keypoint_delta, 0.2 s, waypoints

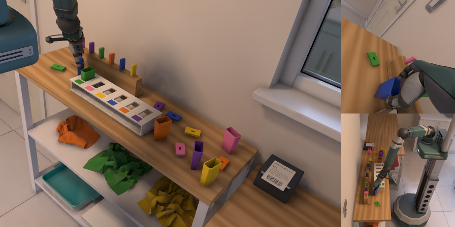R -287 652 1216, 18 98 2, -11 0 99, 33, tips 15 13 124, 15 79 125, 6 44 67. Camera 737, 9 58 81, 99 -15 0

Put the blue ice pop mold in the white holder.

R539501496407500523444501492t501506500i501494500m500501499
